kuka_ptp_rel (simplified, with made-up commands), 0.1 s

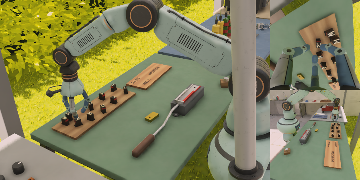R joints -15 47 70 -3 57 72, 588 162 87, -1 -1 -100, 58 -82 1, 33, tips 0 -25 147, 21 12 147, -21 12 147. Torso joints 283. Base. Camera -230 879 745, 52 -71 -48, -82 -56 -5

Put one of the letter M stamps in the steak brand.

PTP_REL {A1 0.14, A2 0.48, A3 -0.43, A4 0.01, A5 -0.06, A6 -0.39}
GRIP(33.5)
